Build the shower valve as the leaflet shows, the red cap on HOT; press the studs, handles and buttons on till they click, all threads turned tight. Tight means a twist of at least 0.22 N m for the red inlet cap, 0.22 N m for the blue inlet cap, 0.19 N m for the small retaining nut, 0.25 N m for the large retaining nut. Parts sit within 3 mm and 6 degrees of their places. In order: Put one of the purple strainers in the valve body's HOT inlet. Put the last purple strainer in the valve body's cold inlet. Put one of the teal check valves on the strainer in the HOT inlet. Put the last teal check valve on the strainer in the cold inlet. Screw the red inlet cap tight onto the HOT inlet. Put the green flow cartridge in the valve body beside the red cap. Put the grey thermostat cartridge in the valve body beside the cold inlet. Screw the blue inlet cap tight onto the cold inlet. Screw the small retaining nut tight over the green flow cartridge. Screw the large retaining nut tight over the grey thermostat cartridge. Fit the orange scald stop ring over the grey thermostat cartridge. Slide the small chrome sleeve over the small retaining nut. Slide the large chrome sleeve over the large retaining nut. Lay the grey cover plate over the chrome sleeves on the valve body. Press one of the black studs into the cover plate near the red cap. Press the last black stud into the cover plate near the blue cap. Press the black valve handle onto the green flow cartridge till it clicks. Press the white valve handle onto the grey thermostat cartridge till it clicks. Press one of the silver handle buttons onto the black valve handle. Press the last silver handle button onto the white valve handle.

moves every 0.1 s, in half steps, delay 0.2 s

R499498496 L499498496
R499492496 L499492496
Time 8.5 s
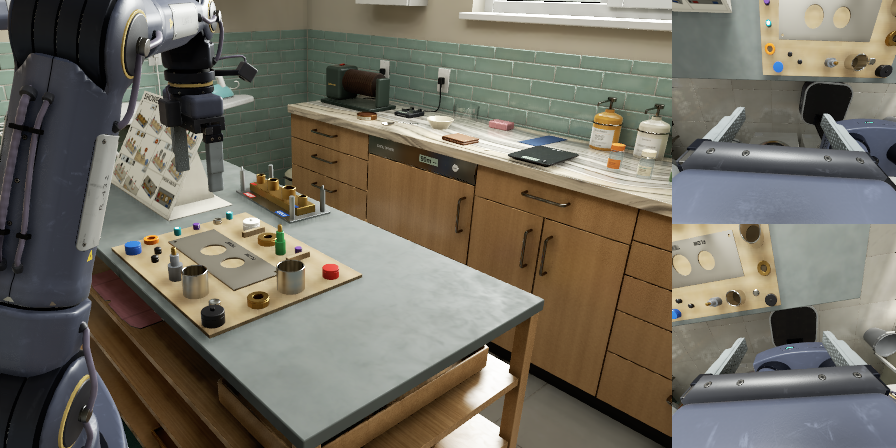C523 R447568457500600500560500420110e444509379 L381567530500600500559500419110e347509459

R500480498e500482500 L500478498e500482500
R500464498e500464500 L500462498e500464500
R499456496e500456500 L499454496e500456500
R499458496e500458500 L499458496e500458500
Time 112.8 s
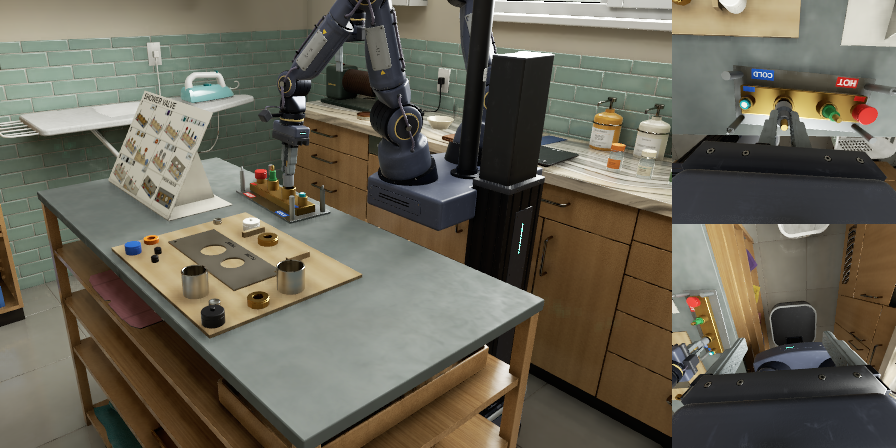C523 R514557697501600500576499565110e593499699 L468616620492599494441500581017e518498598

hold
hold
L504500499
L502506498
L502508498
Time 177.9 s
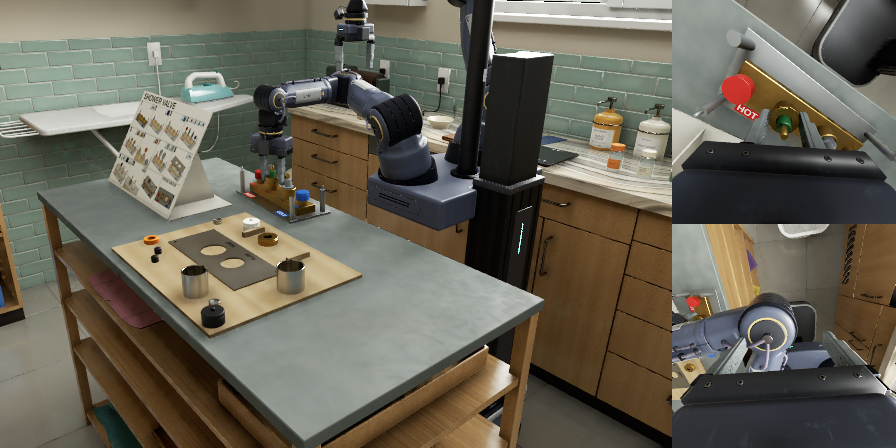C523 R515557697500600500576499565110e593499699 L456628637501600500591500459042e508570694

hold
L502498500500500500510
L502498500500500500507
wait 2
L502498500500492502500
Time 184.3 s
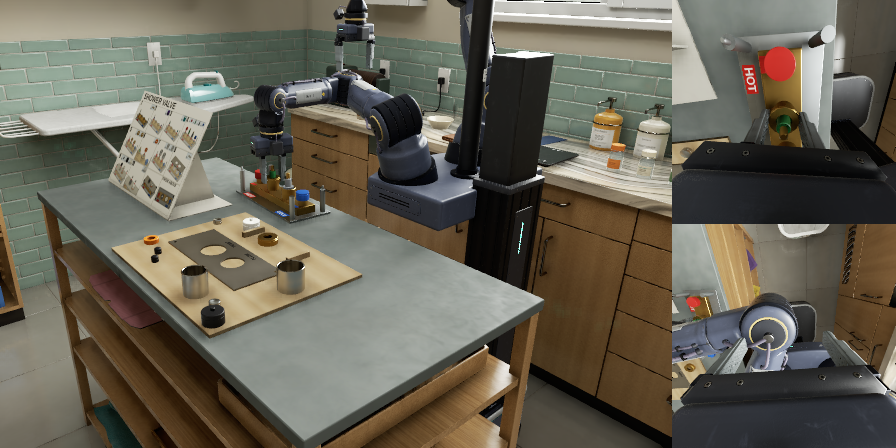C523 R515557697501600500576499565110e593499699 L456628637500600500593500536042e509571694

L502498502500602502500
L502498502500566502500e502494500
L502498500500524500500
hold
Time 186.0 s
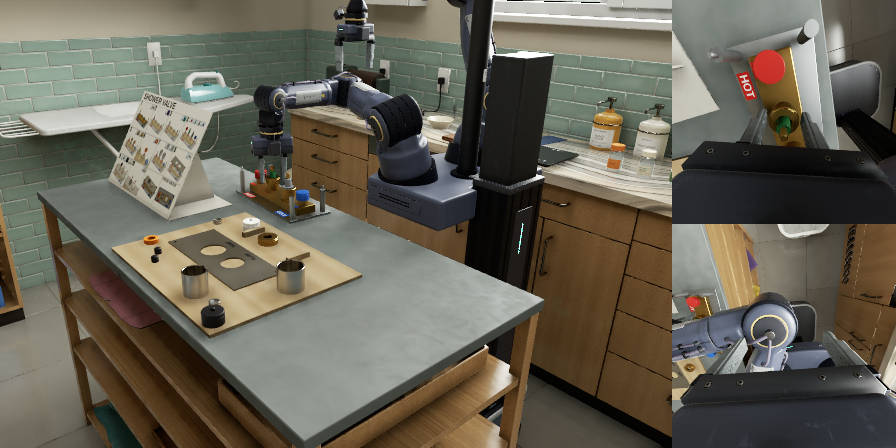C523 R514557697500600500576499565110e593499699 L456628637500600500591500541049e509573695

L502498500500388500500e498510498
L502498500502390500500e498508500
L502498500500392500500e500506500
Re498498500 L504500497500388500500e500510500
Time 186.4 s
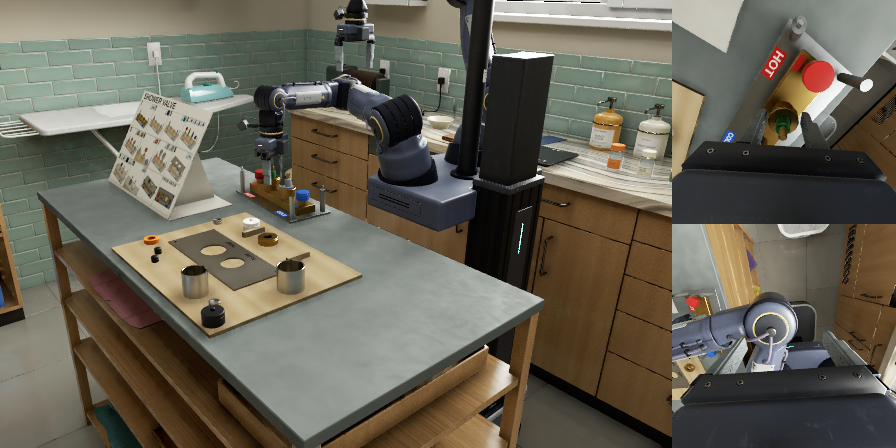C523 R515557697500600500576499565110e593499698 L456628637500600500532500595049e509575695

L502498500500390500500e500512502
L502498500500390500500
L502500500500390500500
L502498500500392502500e502476498
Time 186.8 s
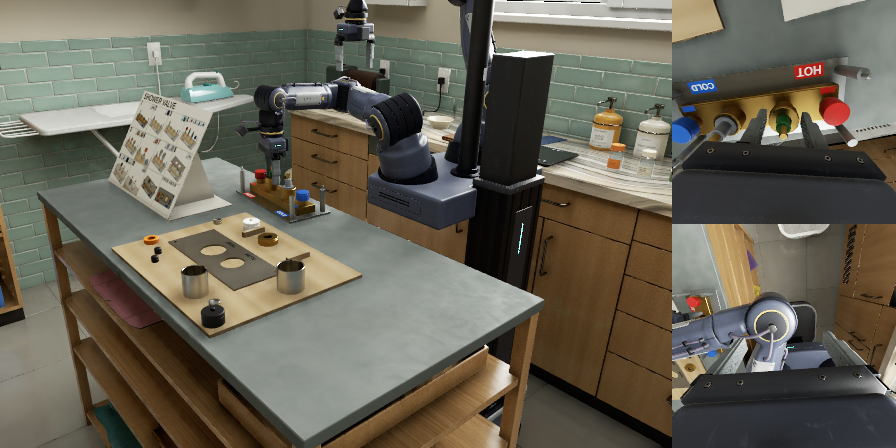C523 R514557697500600500576500565110e593498698 L456628637500600499451501587049e508577695

L502498500500392502500
L504498499500388500500e502500502
L502498500500390500500e498514500
L502500500502388500500e496512499
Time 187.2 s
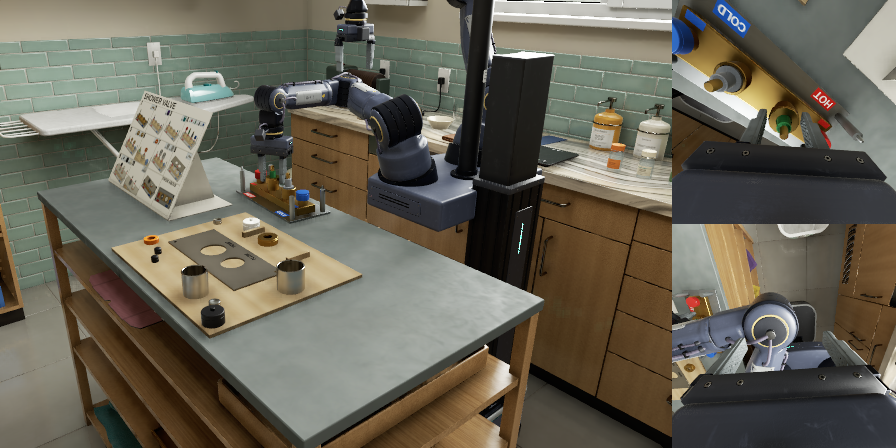C523 R515557697501600500576499565110e593499698 L456628637500600499403500525049e509573695

L502500498502388500500e493510497
L502498498500390500500
L502496500500390500500e498508498
L502498502500392500500
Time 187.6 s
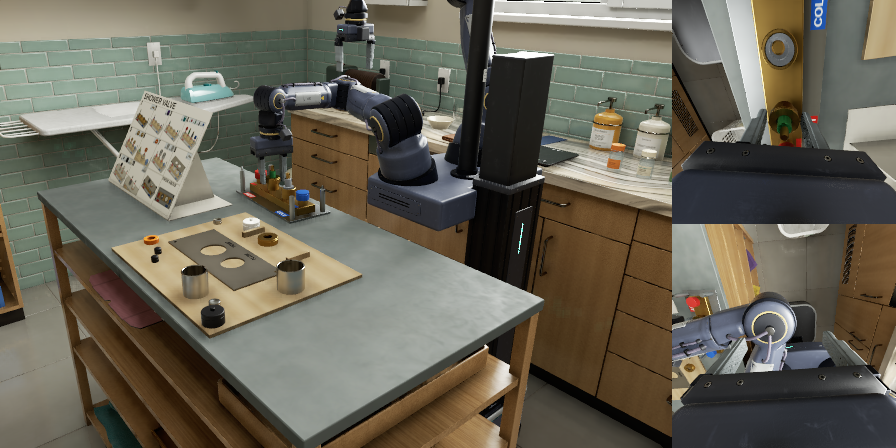C523 R515558697501600500576499565110e593499698 L456628637501600500411501454049e508575694

L502500500500396500500
L502498500500434500500
L504498499500476500500
L502498500
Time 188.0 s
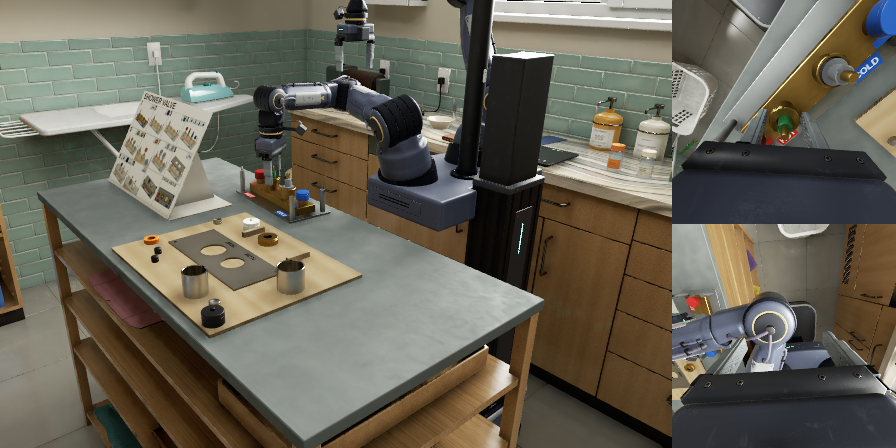C523 R515557697500600500576499565110e593499698 L456628637501600500478500402049e508576694

L502498500500500500482
hold
hold
hold
hold
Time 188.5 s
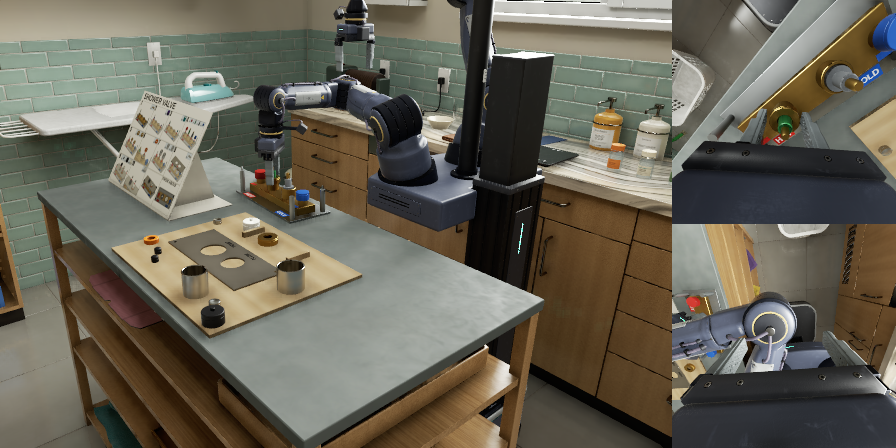C523 R515557697500600500576499565110e593499698 L456628637501600500482500402049e508575694

hold
hold
hold
L502498500500546502500
L502498500500590502500e502488500
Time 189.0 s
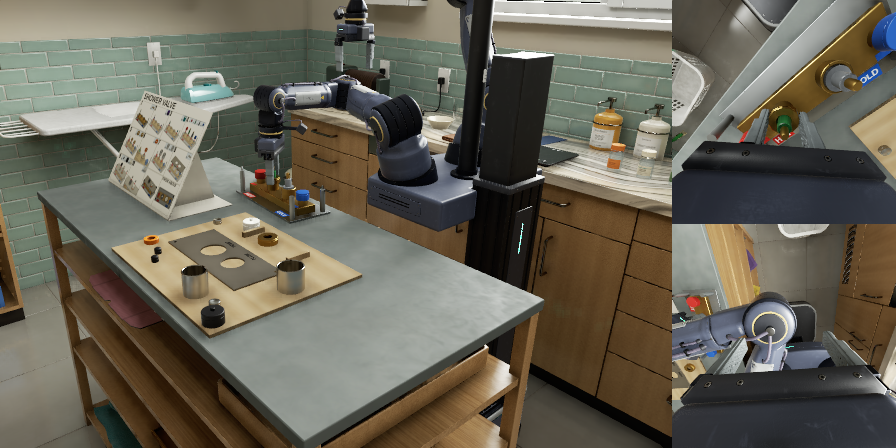C523 R514557697500600500576499565110e593499698 L456628637501600500482500402042e508575694

L502498500500606500500e502494502
L502498500500606500500
L502498500500606500500e505492503
L502498500500606502500
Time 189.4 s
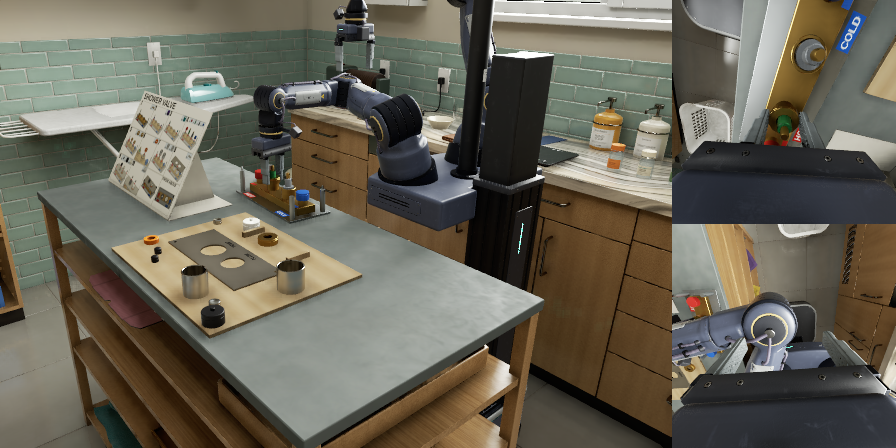C523 R514557697500600500576499565110e593499698 L456628637501600500428500430042e508574694

L502498500500606502500e502494500
L502498500500606500500
L502498500500606500500e500492498
L502498500500606502500e502504502
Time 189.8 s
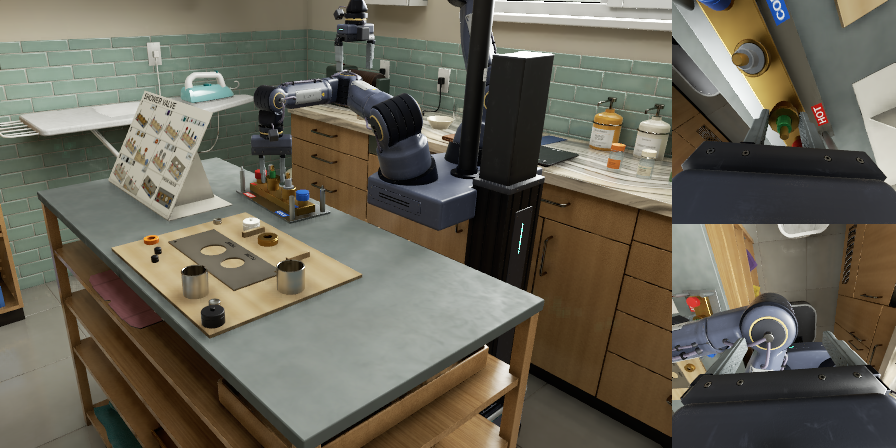C523 R515558697501600500576499565110e593498698 L456628637501600500400501502042e509571694

L502498500500606502500e500508500
L502498500500604502500e502502502
L502498500500606502500
L502498500500606500500e500500500
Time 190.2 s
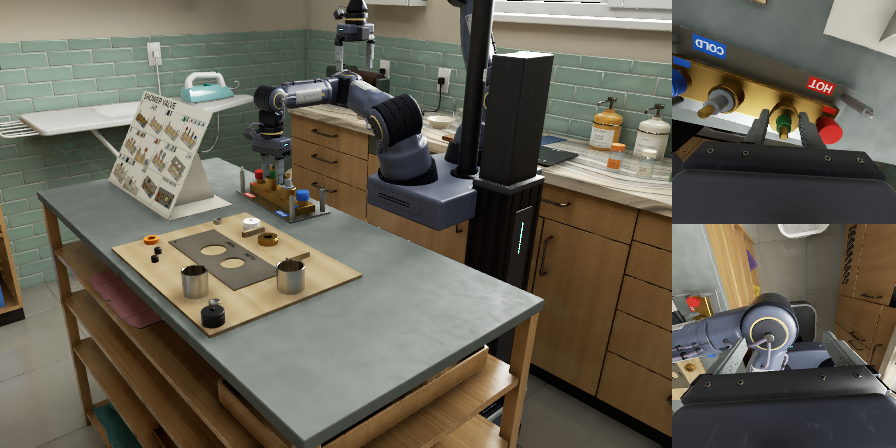C523 R514557697500600500576499565110e593499698 L456628637500600499431501572042e509571695

L502498500500606500500e500512502
L502498500500606500500e500502500
L502498500500606500500e502492502
L502498500500606500500e498504498
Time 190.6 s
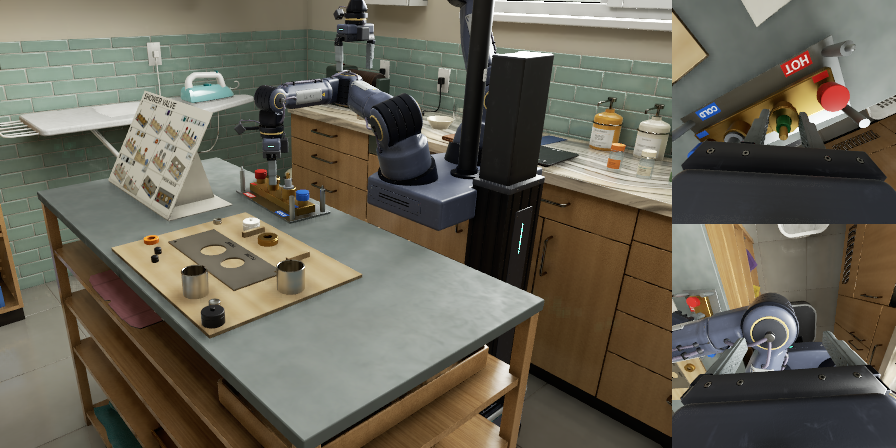C523 R514557697500600500576499565110e593499698 L456628637500600500503500600042e509571695

L502498500500606500500e500508502
L502498500500602500500e500498500
L502498500500584500500e500496500
L502498500500564500500
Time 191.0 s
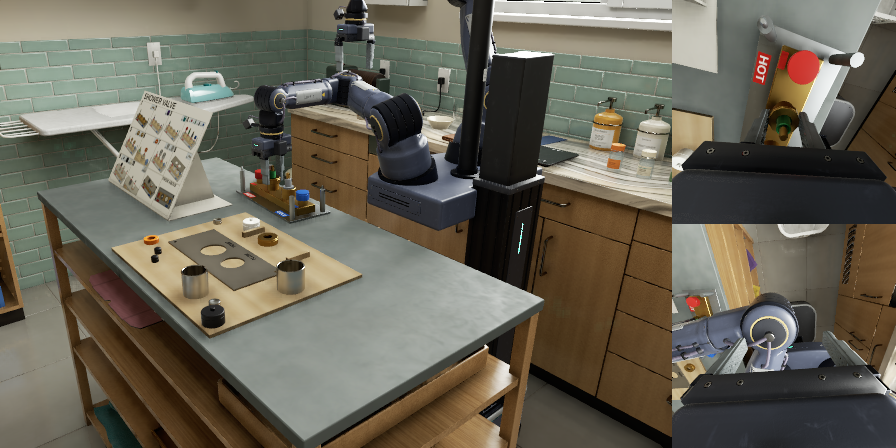C523 R514557697500600500576499565110e593499698 L456628637500600500573500569042e509571695

L502498500500546500500
L502498500500532500500
L502498500500518500500
Le498506498
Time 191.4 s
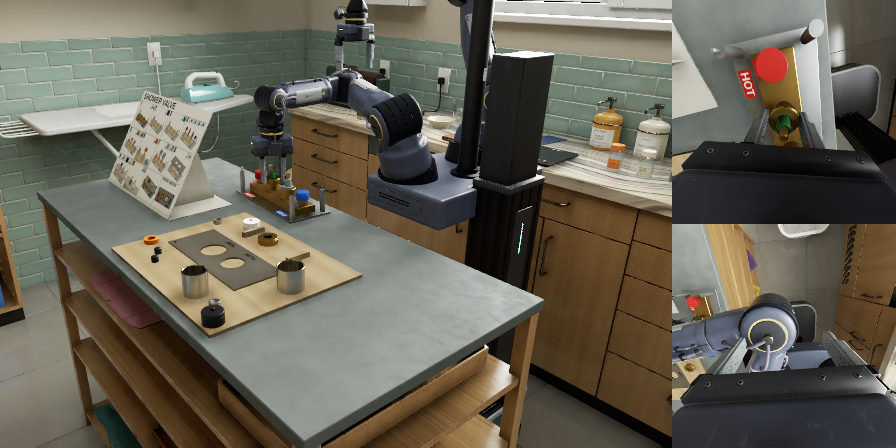C523 R515557697500600500576499565110e593498698 L456628637500600500595500532042e509570694

hold
hold
L502498500500502500510
hold
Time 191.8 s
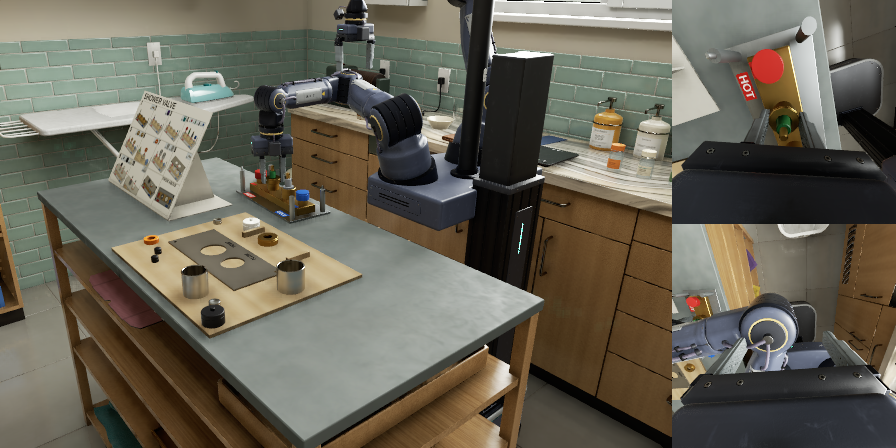C523 R515557697501600500576499565110e593499698 L456628637500600500596500528042e509570694

hold
hold
L502496500
L502484500e500510502
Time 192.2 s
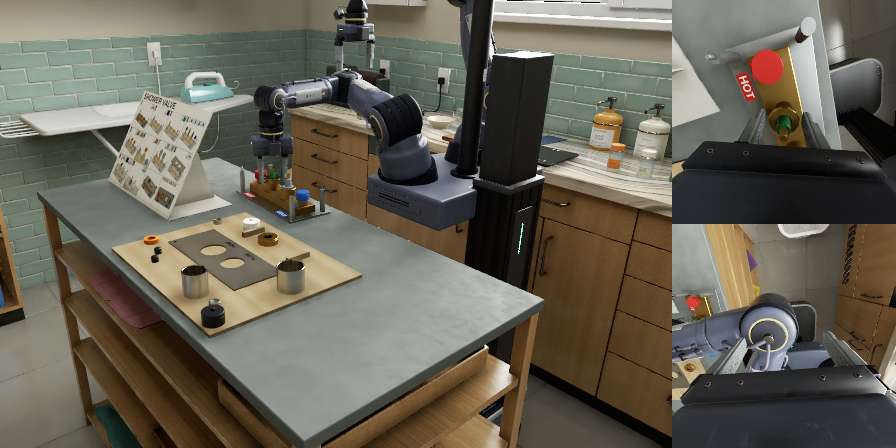C523 R515557697500600500576499565110e593499698 L456628637500600500596500527052e509570694

L504466497500496500500e493516497
L506436489500474500500e487512496
L512416474502448500500e470512489
L527432436502434500500e450504478
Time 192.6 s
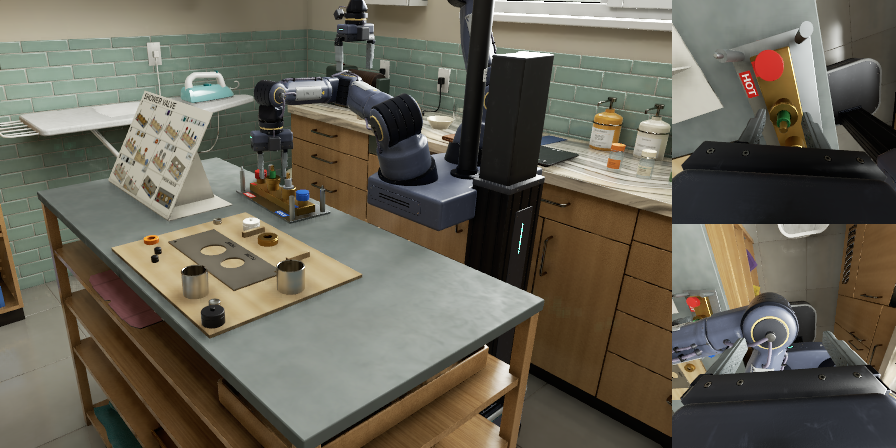C523 R515557697500600500576499565110e593499698 L456625637500600500596500528052e509572694

L540466402500430500503e437478464
L536490382500430500500e423470453
L527504376500430500505e412464436
L514512372500428500500e413438420
